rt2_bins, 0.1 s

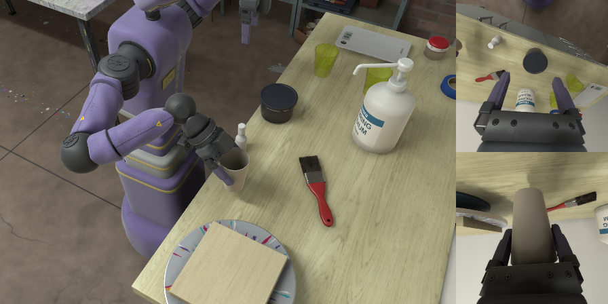R 414 -247 112, 70 -1 -72, 0 100 -1, 60. L 324 24 276, 0 0 -100, -15 99 0, 68. Camera 626 -724 801, -27 57 -77, 90 43 0

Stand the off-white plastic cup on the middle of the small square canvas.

0 132 117 140 128 128 126 39 128 128 128 128 128 128 0
